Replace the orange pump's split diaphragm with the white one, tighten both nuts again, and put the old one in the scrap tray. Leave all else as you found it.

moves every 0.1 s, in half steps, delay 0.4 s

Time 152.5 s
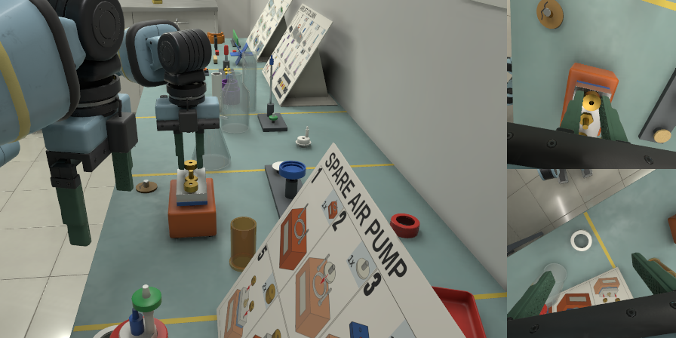C527 R458575366500600500514500599110e427536297 L472601448500600500600500505023e415563496

L500502502500608498500e502508500
L500502502500608498500
L500502502500606498500
L500502502500606498500
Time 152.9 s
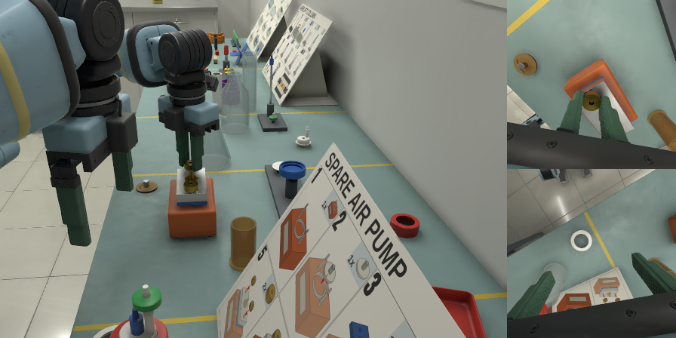C527 R458575366500600500514500599110e427536297 L472601448499600500565500424023e415564496

L500502502500600498500
L500502502500562498500e502508500
L500502502500524498500
hold
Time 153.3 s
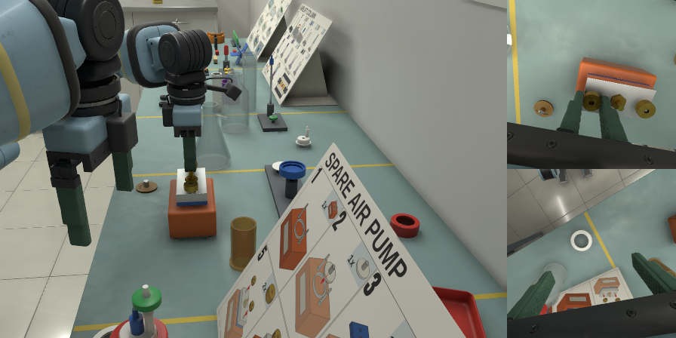C527 R458575366500600500514500599110e427536297 L472601448499600500501500400023e415564496

hold
L500500500500500500500
hold
hold
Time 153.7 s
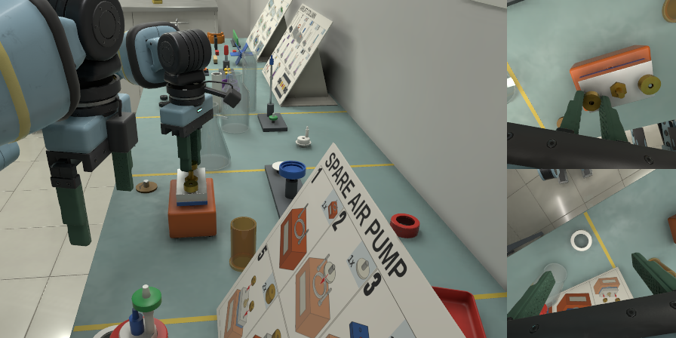C527 R458575366500600500514500599110e427536297 L472601448500600500463500407023e415565496

hold
L500500500500500500510
L500500500500500500508
L500500500500496500500
L500500500500462500500e494490502
L500502500500420500500
L500500500500398500500
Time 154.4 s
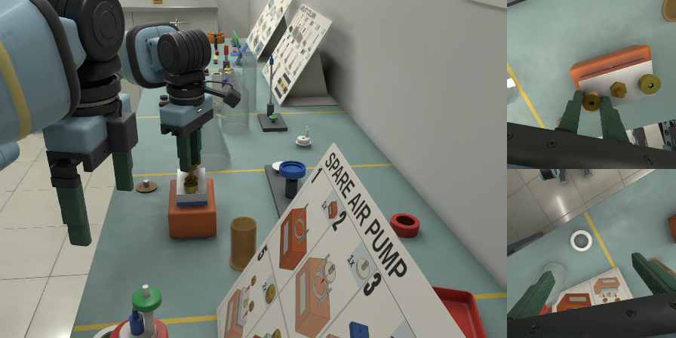C527 R458575366500600500514500599110e427536297 L472601448500600500462500407033e415565496

L500500500500392502500
L500500500498392502500
L500500500500392500500e498502502
L500500500500392500500
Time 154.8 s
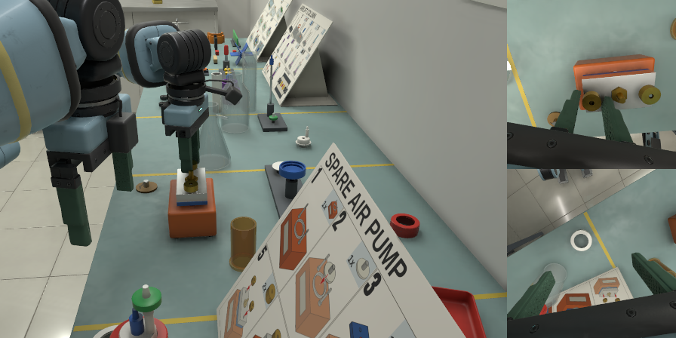C527 R458575366500600500514500599110e427536297 L472601448500600500491500400031e415564496

L500500500500394502500
L502500500500392500500
L500500500500392500500e500500500
L500500500498392500500
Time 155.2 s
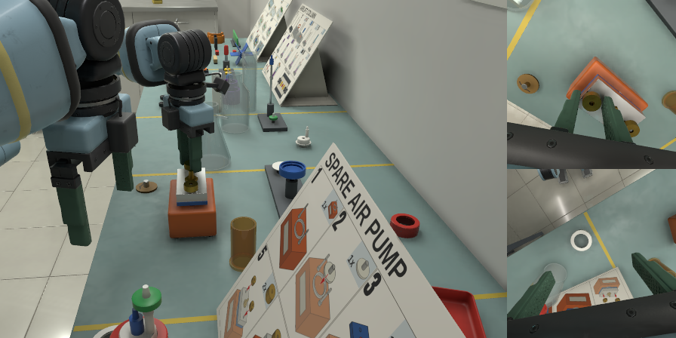C527 R458575366500600500514500599110e427536297 L472601448500600500565500424031e414563496

L500500500498392502500
L500498500500392502500e500500500
L500500500500392502500
L500500500500392500500
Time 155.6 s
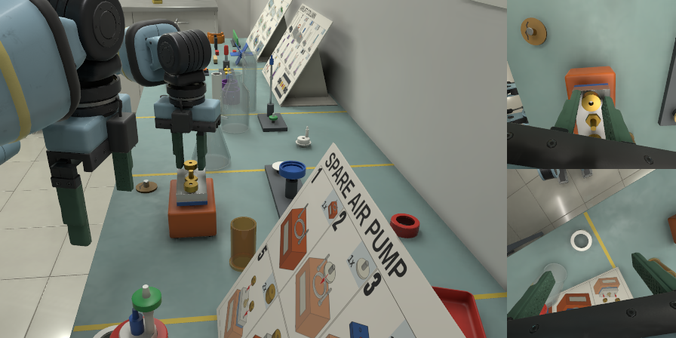C527 R458575366500600500514500599110e427536297 L472601448500600500600500494031e414562496

L500500500500394500500
L498500500500392500500e500500500
L500500500500392500500
L500500500498392502500
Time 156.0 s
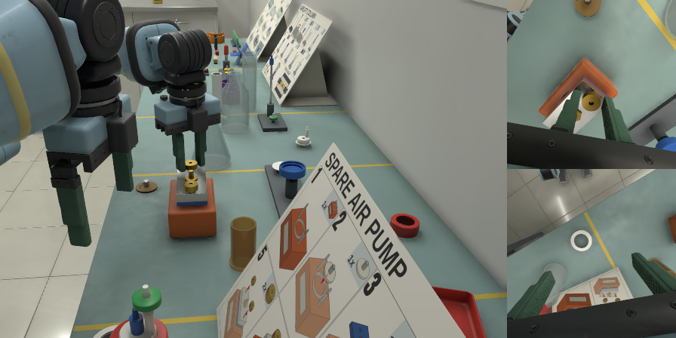C527 R458575366500600500514500599110e427536297 L472601448500600500566500575031e414561496

L500500500498394502500
L500500500500392500500e500500500
L500500500500392500500
L500500500500392500500
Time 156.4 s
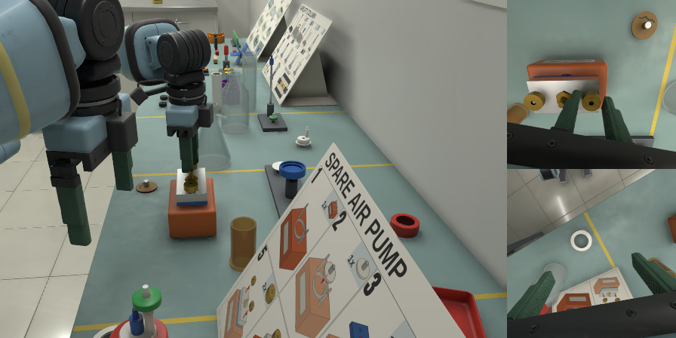C527 R458575366500600500514500599110e427536297 L472601448500600500501500600031e414561496

L500498500500392500500
L500500500500394500500e500500500
L500500500498396500500
L500500500498428502500
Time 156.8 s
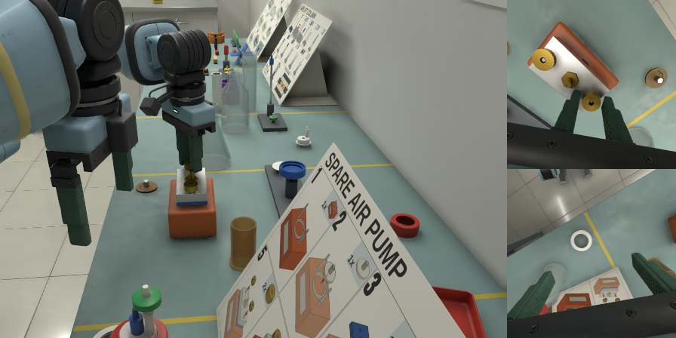C527 R458575366500600500514500599110e427536297 L472601448500600500429500570031e414560496

L500498500500472500500
hold
L500500500500500500500
L500500500500500500469
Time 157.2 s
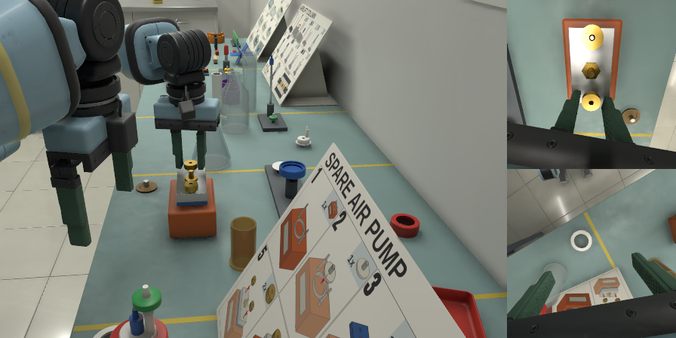C527 R458576366500600500514500599110e427536297 L472601448500600500400500498031e413559496

hold
hold
hold
L500500500500504500500
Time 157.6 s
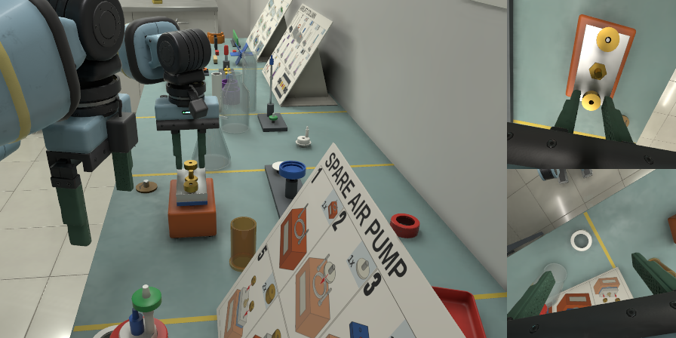C527 R458575366500600500514500599110e427536297 L472601448500600500401500485031e413559496

L500500500500536500500
L500500500500578500500
L500500500500602500500e504508500
L500500500500608500500
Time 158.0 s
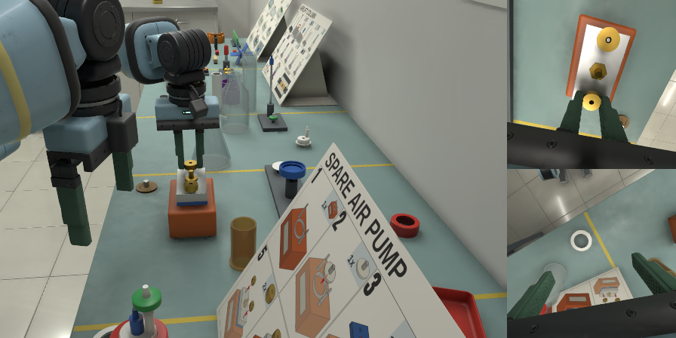C527 R458575366500600500514500599110e427536297 L472601448500600500401500485023e413559496

L500500500500608500500
L500500500500608498500
L498500500500606498500e502508500
L498500500500608498500
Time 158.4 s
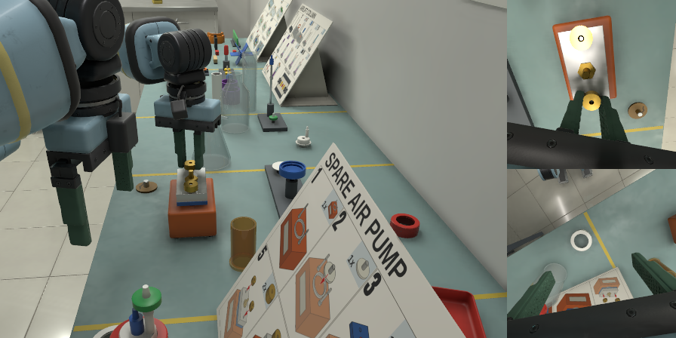C527 R458575366500600500514500599110e427536297 L472601448500600500406500533023e414560496

L498500500500608500500
L498500500500608500500
L498500500500608498500
L498500500500608498500e502506500
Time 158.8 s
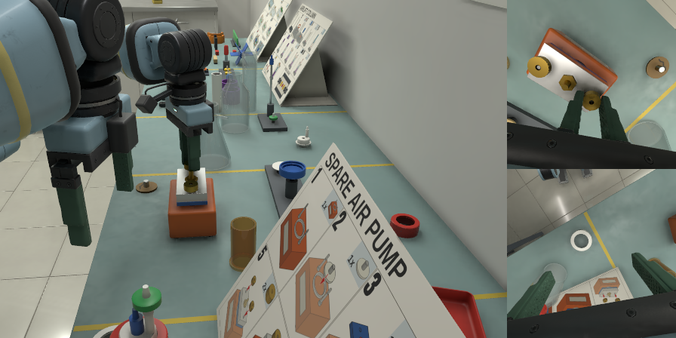C527 R458576366500600500514500599110e427536297 L472601448500600500458500591023e414560496

L498500500500606500500
L498500500502608500500
L498500500502608498500e502506500
L500500500500608498500
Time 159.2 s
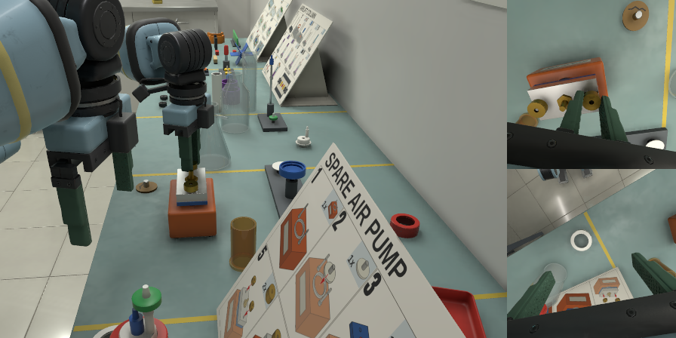C527 R458575366500600500514500599110e427536297 L472601448500600500537500593023e414560496

L500500500500608500500
L500500500500608498500
L500500500500608498500e500510502
L500500500500606498500
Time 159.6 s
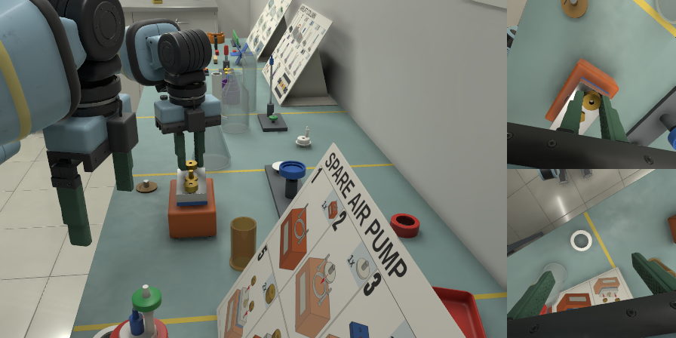C527 R458575366500600500514500599110e427536297 L472601448500600500596500528023e414562496

L500500500500606498500
L500500500500608498500
L500500500500608498500
L500500500500606498500e498504502
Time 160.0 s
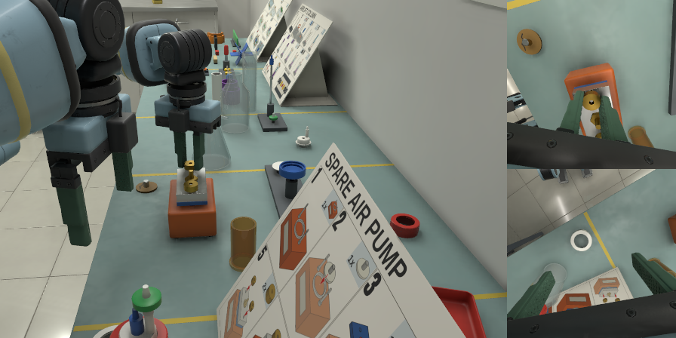C527 R458576366500600500514500599110e427536297 L472601448500600500591500459023e415562496

L500500500500608498500
L500500500500606498500
L500500500500572498500
hold
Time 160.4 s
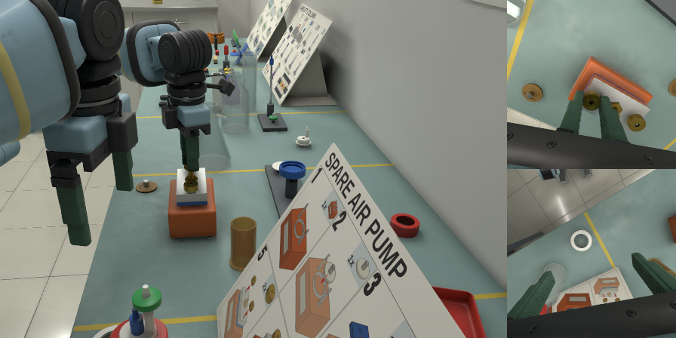C527 R458575366500600500514500599110e427536297 L472601448499600500534500406023e415562496

L500500500500506500500
hold
hold
L500500500500500500510
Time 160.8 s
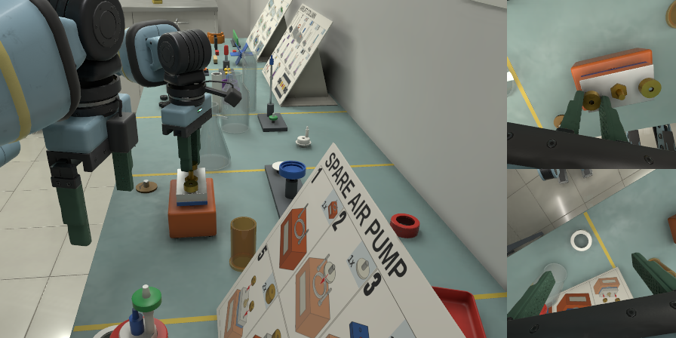C527 R458575366500600500514500599110e427536297 L472601448500600500464500407023e414563496

L500500500500500500508
hold
hold
L500500500500496500500
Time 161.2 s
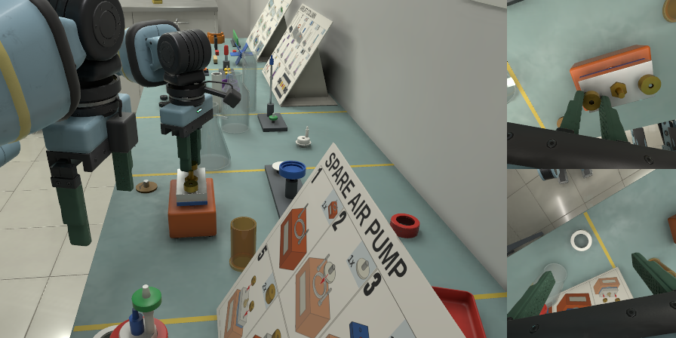C527 R458575366500600500514500599110e427536297 L472601448500600500463500407023e414563496

L500500500500464500500e502506500
L500500500500422500500
L500502500500398500500
L500500500498392500500
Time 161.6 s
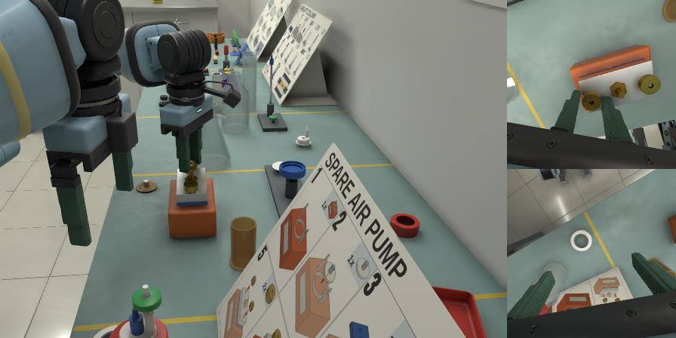C527 R458575366500600500514500599110e427536297 L472601448500600500463500407031e414563496

L500500500498392502500e498502502
L500500500500392502500
L500500500500392502500
L500498500500394500500
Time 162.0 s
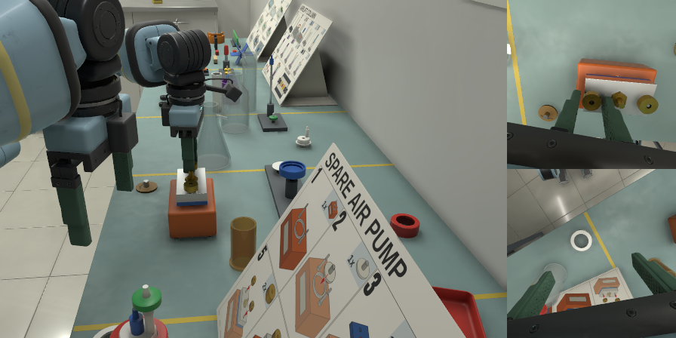C527 R458575366500600500514500599110e427536297 L472601448500600500511500401031e414563496

L500500500500392500500e500500500
L500500500500392500500
L500502500500394502500
L500500500498394500500e500500500
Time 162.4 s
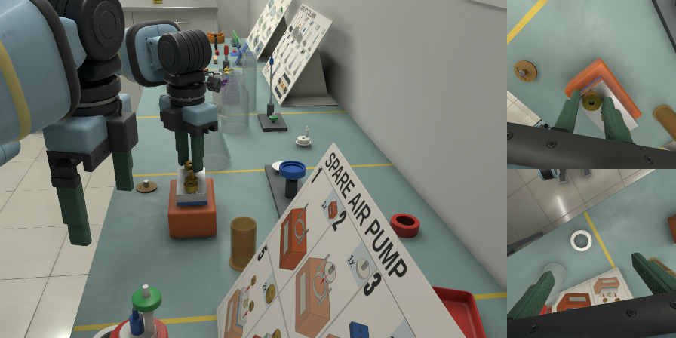C527 R458575366500600500514500599110e427536297 L472601448500600500579500439031e414562496

L500500500500392500500
L500500500500392502500
L500498500498392502500
L500500500500392500500e500500500
